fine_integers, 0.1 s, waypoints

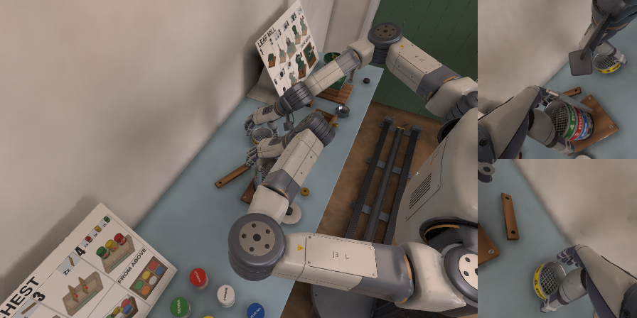R 607 -140 898, 4 -11 -99, 94 34 0, 92, tips 15 -7 125, 22 101 125, 4 101 125, -13 101 122, -27 99 105. L 499 37 974, 0 13 -99, -100 -1 0, 93, tips 15 7 124, 21 -100 125, 4 -100 125, -12 -101 122, -28 -100 104. Base. Camera 311 505 1657, 33 -52 -79, -87 -50 -3
60741,-13964,89808,17499,24854,-1041,9220,1545,-657,12470,2153,10066,12530,394,10060,12535,-1281,10066,12180,-2718,9928,10498,49920,3738,97389,-21606,21424,1431,9256,1541,712,12436,2128,-10042,12544,405,-10046,12524,-1216,-10070,12171,-2807,-9968,10443,0,0,0

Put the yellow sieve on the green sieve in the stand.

60752,-13959,87815,17503,24851,-1026,9213,1556,-713,12476,2148,10063,12531,401,10098,12527,-1276,10063,12155,-2773,10043,10497,49936,3735,97387,-21547,21564,1310,9259,1547,787,12423,2122,-10048,12541,409,-10064,12519,-1204,-10113,12165,-2804,-10009,10416,4,29,0
